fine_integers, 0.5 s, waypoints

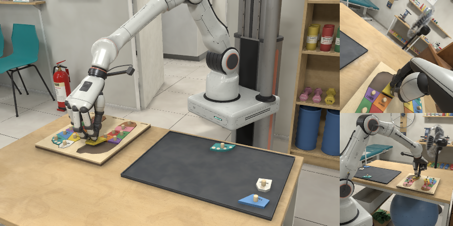R 736 65 52, 1 0 -100, 91 41 1, 1, tips 21 55 177, 34 75 178, 9 79 178, -14 58 88, -30 57 80. Camera 1140 1083 588, -53 -74 -40, -80 60 -4
73608,6472,5183,17047,26236,50,72,2137,5462,17694,3441,7474,17837,946,7853,17807,-1396,5814,8844,-3001,5684,7964

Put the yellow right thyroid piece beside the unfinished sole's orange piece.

73613,6326,4122,17193,26143,12,293,2137,5365,17694,3433,7601,17855,923,7957,17808,-1392,5810,8927,-2983,5629,8012
